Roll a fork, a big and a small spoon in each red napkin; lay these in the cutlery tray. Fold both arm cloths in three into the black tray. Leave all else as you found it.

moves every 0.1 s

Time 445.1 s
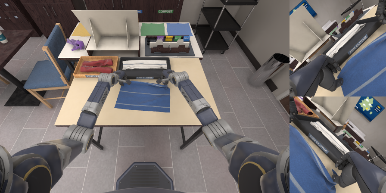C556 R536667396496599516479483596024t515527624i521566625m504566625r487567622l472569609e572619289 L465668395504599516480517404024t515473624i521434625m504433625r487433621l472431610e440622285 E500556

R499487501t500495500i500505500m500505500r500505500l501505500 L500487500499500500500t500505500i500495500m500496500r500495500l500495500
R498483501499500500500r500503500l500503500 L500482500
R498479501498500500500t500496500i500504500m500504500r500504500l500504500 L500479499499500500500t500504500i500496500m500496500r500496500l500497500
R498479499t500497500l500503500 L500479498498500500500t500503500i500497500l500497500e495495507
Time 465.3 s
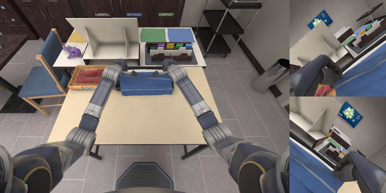C556 R534645400497593538493462592000t513538626i520552626m503551625r487547622l473549610e572621286 L471645399503593537495537407000t515459625i524448626m504449625r487453622l473451609e442624283 E500556

R499500506 L498500506
R498501509 L497501509
R497502511 L498502511
R497502511 L498503512
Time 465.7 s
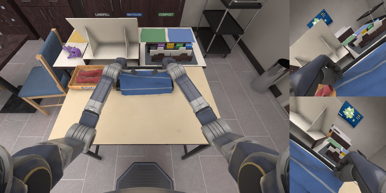C556 R533646405497593538493462592000t513538626i520552626m503551625r487547622l473549610e571619290 L470646404503593537495537407000t515459625i524448626m504449625r487453622l473451609e442622286 E500556

R498503510 L498502511
R499504508 L498504509
R500504507 L500504508
R500505506 L500505507
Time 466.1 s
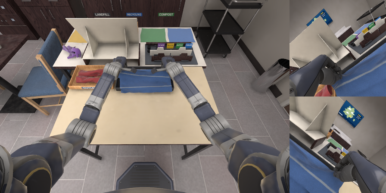C556 R533648408497593537493463592000t513538626i520552626m503551625r487547622l473549610e570616293 L469648408503593537495537407000t515459625i524448626m504449625r487453622l473451609e442620290 E500556

R500504506 L500504507
R500504505 L500504506
R500503503 L500502505
R500501501 L500501502
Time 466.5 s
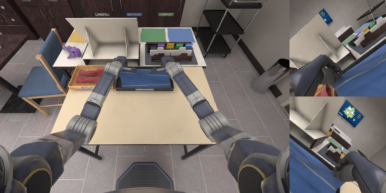C556 R533650411497593537493462592000t513538626i520552626m503551625r487547622l473549610e569615295 L469650411503593537495537407000t515459625i524448626m504449625r487453622l473451609e443618292 E500556

L500500500
R500499499
hold
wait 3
L500500500
